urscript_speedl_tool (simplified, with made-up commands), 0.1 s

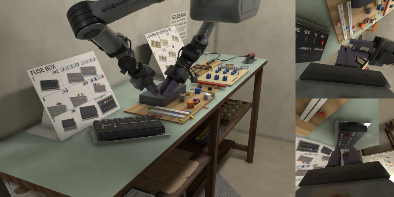R 75 511 1556, -56 73 -40, 58 0 -82, 27. L 36 497 1528, 55 74 39, 61 -67 42, 5. Base. Camera 649, 0 33 95, 100 -1 0

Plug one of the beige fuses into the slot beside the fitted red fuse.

right: speedl(in_tool([0.184, -0.012, -0.055, 0.02, 0.77, 0.19]), a=5)
right: rq_move(182)
left: speedl(in_tool([-0.013, -0.086, 0.015, 0.87, -0.04, 0.37]), a=5)
left: rq_move(255)
set_base([0.000, 0.000, 0.00])
